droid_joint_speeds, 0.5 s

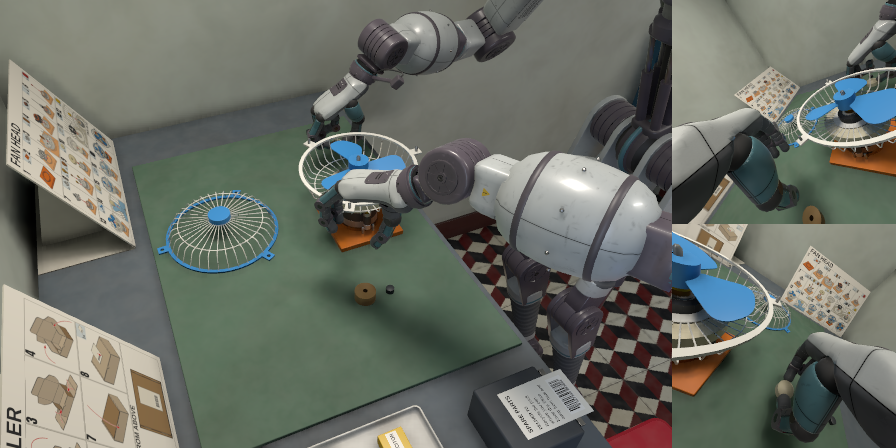R joints 4 36 -5 126 18 -77 31, 519 -322 69, 0 1 -100, 99 -13 0, 12, tips 24 34 134, 26 78 136, 9 55 80. L joints 69 49 -77 113 49 -40 23, 635 42 158, 14 -16 -98, -66 72 -21, 58, tips 21 -18 153, 34 -97 155, 9 -97 155. Torso joints 549. Base. Camera 943 701 844, -28 -68 -68, -92 40 -2

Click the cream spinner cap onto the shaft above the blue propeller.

[0.40, 0.05, -0.15, 0.19, 0.32, -0.35, -0.15, 1.00, 0.000, 0.000, 0.000, 0.000, 0.000, 0.000, 0.000, 0.002, -0.003, 0.00, 0.00, 0.00, 0.00, 0.00, 0.00, 0.00, 0.51, 0.000, 0.000, 0.000, 0.000, 0.000, 0.000, 0.000, 0.000, 0.000, 0.000, 0.000, 0.000, 0.000]
